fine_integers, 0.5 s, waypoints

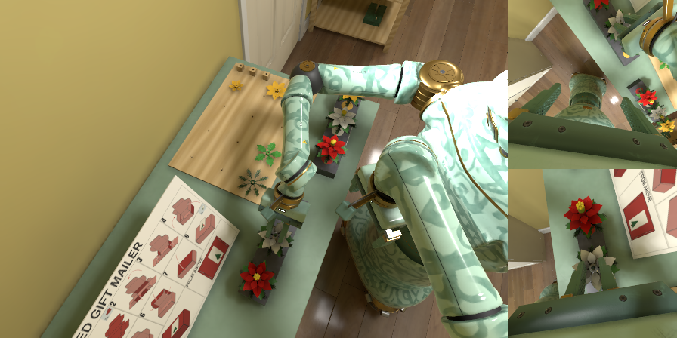R 581 -27 878, 31 38 -87, 78 -62 0, 24. L 411 28 1071, 0 0 -100, 0 -100 0, 110. Base. Camera 658 184 1696, -7 -45 -89, -97 24 -4
58093,-2746,87830,-25606,-12339,-6776,2395,41145,2828,107114,31410,24,-26,11000,0,0,0

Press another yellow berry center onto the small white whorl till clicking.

57840,-3163,88795,-25601,-12352,-6785,2396,41124,2820,107122,31413,22,-15,11000,-1,7,2
